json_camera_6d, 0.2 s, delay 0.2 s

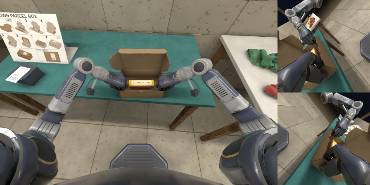R 138 -16 640, -3 37 93, -100 -2 -2, 5, tips 15 35 124, 21 55 125, 4 55 126, -13 55 122, -28 55 109. L -104 -18 640, 3 38 93, -100 0 4, 4, tips 15 -36 125, 22 -55 126, 4 -56 125, -13 -55 122, -28 -55 109. Base. Head 0 58. Camera 1367, 0 -53 -85
{"right": {"position": [0.138, -0.016, 0.640], "rotation": [-0.008, 0.928, -0.373, -1.000, -0.017, -0.021], "gripper": 0.005, "thumb": [0.015, 0.035, 0.124], "index": [0.021, 0.055, 0.125], "middle": [0.004, 0.055, 0.126], "ring": [-0.013, 0.055, 0.122], "little": [-0.028, 0.055, 0.109]}, "left": {"position": [-0.104, -0.018, 0.640], "rotation": [-0.016, 0.926, -0.377, -0.999, -0.002, 0.037], "gripper": 0.004, "thumb": [0.015, -0.036, 0.125], "index": [0.022, -0.055, 0.126], "middle": [0.004, -0.056, 0.125], "ring": [-0.013, -0.055, 0.122], "little": [-0.028, -0.055, 0.109]}, "base": [0.000, 0.000, 0.000], "head": [0.000, 1.011]}

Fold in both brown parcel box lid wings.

{"right": {"position": [0.125, -0.043, 0.656], "rotation": [-0.003, 0.929, -0.370, -1.000, -0.014, -0.028], "gripper": 0.000, "thumb": [0.017, 0.055, 0.117], "index": [0.020, 0.047, 0.122], "middle": [0.004, 0.050, 0.123], "ring": [-0.012, 0.050, 0.121], "little": [-0.028, 0.052, 0.109]}, "left": {"position": [-0.118, -0.042, 0.656], "rotation": [0.004, 0.927, -0.375, -0.999, 0.018, 0.032], "gripper": 0.000, "thumb": [0.017, -0.058, 0.116], "index": [0.020, -0.042, 0.121], "middle": [0.005, -0.051, 0.123], "ring": [-0.012, -0.051, 0.120], "little": [-0.027, -0.053, 0.109]}, "base": [0.000, 0.000, 0.000], "head": [-0.002, 1.010]}
